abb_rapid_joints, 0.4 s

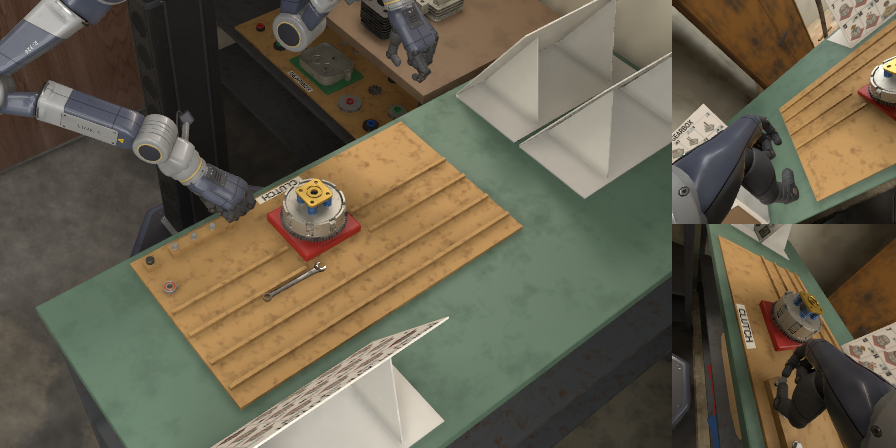R joints 89 56 -130 112 44 -34 -5, 347 -161 39, 3 2 -100, 70 72 4, 2, tips 18 34 106, 19 57 108, 6 45 64, -10 42 57, -22 41 52. L joints -2 3 23 136 12 -103 -15, 362 258 202, 0 0 -100, -100 0 0, 24, tips 16 -20 106, 16 -74 108, 6 -44 74, -10 -40 66, -22 -39 59. Torso joints 632. Base. Camera 1306 -699 1303, -49 42 -76, 61 79 3
T_ROB_R: MoveAbsJ [89.1,56.0,-130.3,111.8,44.2,-34.1,-4.5], vmax, fine, tool0;
T_ROB_R: g_MoveTo 2.1;
T_ROB_R: Set_thumb [17.6,33.9,106.2];
T_ROB_R: Set_index [18.8,57.4,108.1];
T_ROB_R: Set_middle [6.3,44.6,64.3];
T_ROB_R: Set_ring [-10.3,42.1,57.4];
T_ROB_R: Set_little [-21.7,41.0,52.5];
T_ROB_L: MoveAbsJ [-2.0,2.8,23.3,135.7,12.0,-102.7,-14.9], vmax, fine, tool0;
T_ROB_L: g_MoveTo 24.0;
T_ROB_L: Set_thumb [16.1,-20.2,106.4];
T_ROB_L: Set_index [16.3,-74.4,107.9];
T_ROB_L: Set_middle [6.2,-43.9,73.9];
T_ROB_L: Set_ring [-9.7,-40.5,66.1];
T_ROB_L: Set_little [-21.5,-39.0,59.5];
Set_torso [632.4];
Set_base [0.0,0.0,0.0];

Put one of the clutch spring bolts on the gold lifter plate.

T_ROB_R: MoveAbsJ [70.7,71.3,-117.7,111.1,78.8,-36.3,-27.3], vmax, fine, tool0;
T_ROB_R: g_MoveTo 0.0;
T_ROB_R: Set_thumb [18.5,35.9,105.2];
T_ROB_R: Set_index [19.4,55.3,107.1];
T_ROB_R: Set_middle [6.3,43.6,67.3];
T_ROB_R: Set_ring [-10.3,42.1,59.4];
T_ROB_R: Set_little [-21.6,40.0,54.7];
T_ROB_L: MoveAbsJ [-2.0,3.0,23.4,135.7,12.0,-103.0,-14.9], vmax, fine, tool0;
T_ROB_L: g_MoveTo 24.4;
T_ROB_L: Set_thumb [16.1,-20.1,106.4];
T_ROB_L: Set_index [15.9,-74.5,108.2];
T_ROB_L: Set_middle [6.2,-43.9,74.0];
T_ROB_L: Set_ring [-9.8,-40.5,66.2];
T_ROB_L: Set_little [-21.3,-39.0,59.5];
Set_torso [631.5];
